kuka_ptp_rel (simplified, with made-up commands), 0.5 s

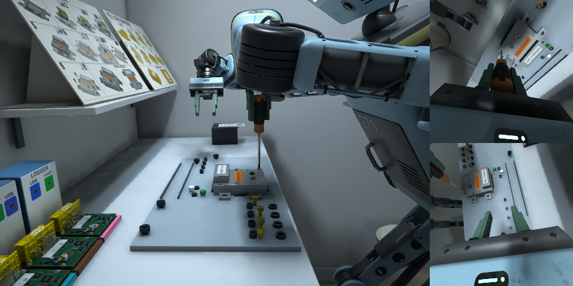R joints 106 49 -58 90 -67 84 -49, 555 -199 185, 0 66 -75, 100 1 1, 42. L joints 128 6 -77 100 100 -102 -153, 397 -46 189, 0 -1 -100, 94 35 0, 33. Torso joints 365. Base. Camera 451 759 308, 8 -97 -23, -100 -7 -4

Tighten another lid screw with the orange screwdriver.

R: PTP_REL {A1 1.00, A2 0.26, A3 -0.51, A4 0.25, A5 0.50, A6 -0.08, A7 0.27}
L: PTP_REL {A1 3.34, A2 0.30, A3 -1.27, A4 -0.27, A5 2.58, A6 1.47, A7 5.28}
L: GRIP(0.3)
SET_torso({t1 -3.6})
